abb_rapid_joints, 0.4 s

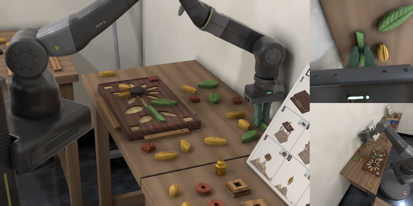R joints 54 68 48 0 63 80, 409 -591 19, 0 0 -100, -73 69 0, 11. Torso joints 424. Camera -822 -928 679, 78 45 -44, 50 -86 0
MoveAbsJ [53.9,68.3,48.1,-0.2,63.5,79.7], vmax, fine, tool0;
g_MoveTo 11.5;
Set_torso [423.8];

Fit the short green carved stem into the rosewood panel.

MoveAbsJ [53.6,63.6,49.9,-0.2,66.4,79.9], vmax, fine, tool0;
g_MoveTo 7.7;
